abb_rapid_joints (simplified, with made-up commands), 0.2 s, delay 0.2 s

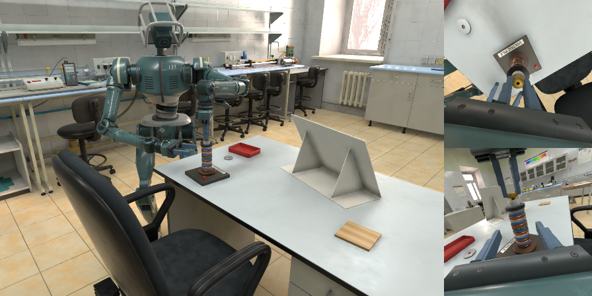R joints 34 13 -60 79 -40 13 -105, 510 133 119, 43 90 1, 90 -43 0, 72. L joints 82 35 -77 80 82 -98 119, 542 202 195, -1 0 -100, 97 -24 -1, 22. Torso joints 373. Base. Camera 1824 99 618, -93 12 -35, 13 99 0
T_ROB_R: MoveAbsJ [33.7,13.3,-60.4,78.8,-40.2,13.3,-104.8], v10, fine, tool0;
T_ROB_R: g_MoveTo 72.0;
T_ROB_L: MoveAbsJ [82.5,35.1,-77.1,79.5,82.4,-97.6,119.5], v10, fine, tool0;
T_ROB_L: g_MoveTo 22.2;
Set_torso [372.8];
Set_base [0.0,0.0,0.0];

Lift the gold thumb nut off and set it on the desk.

T_ROB_L: MoveAbsJ [80.9,35.1,-74.7,80.0,80.7,-98.6,153.2], v50, fine, tool0;
T_ROB_L: g_MoveTo 0.2;
Set_base [-0.1,0.1,0.0];
